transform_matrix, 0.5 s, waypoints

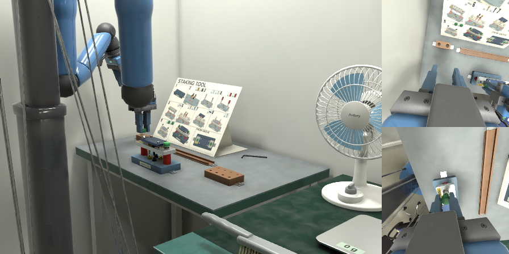R 304 95 126, 0 0 -100, 100 0 0, 21. L 370 323 270, 34 0 -94, 0 -100 0, 39. Base. Camera -602 -1268 511, 62 75 -23, 77 -64 0
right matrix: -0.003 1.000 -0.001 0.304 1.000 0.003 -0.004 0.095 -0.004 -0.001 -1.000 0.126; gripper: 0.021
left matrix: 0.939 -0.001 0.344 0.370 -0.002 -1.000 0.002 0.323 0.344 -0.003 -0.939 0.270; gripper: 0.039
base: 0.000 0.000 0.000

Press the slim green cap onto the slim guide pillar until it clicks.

right matrix: -0.003 1.000 0.000 0.304 1.000 0.003 0.001 0.094 0.001 0.000 -1.000 0.121; gripper: 0.000
left matrix: 0.939 -0.001 0.344 0.370 -0.002 -1.000 0.002 0.322 0.344 -0.003 -0.939 0.270
